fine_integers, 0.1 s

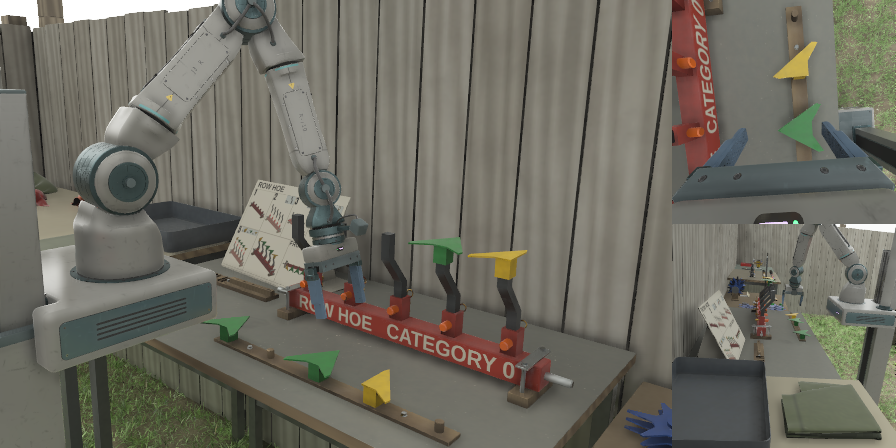R 372 -244 153, 1 -26 -97, -100 1 -1, 106. Base. Camera -465 -929 552, 75 63 -22, 65 -76 2
37173,-24442,15327,20762,-20903,2844,10594,0,0,0

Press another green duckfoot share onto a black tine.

35651,-23097,11187,20755,-20869,2673,10594,-2,0,0
